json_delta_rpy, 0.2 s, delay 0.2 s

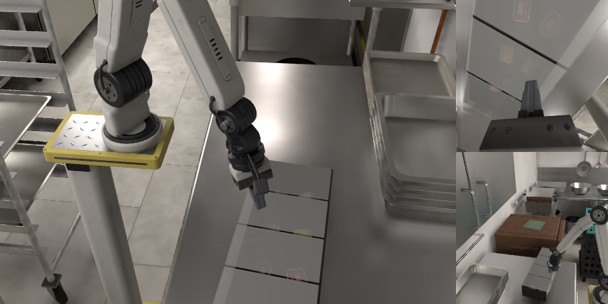R 408 -163 1000, 25 -14 -96, -87 -46 -16, 0. Camera 431 -791 1640, -10 77 -63, 99 12 -1

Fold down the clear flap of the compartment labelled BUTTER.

{"arm": {"position": {"x": -2.2, "y": 0.8, "z": 39.4}, "grip": 0.68}}
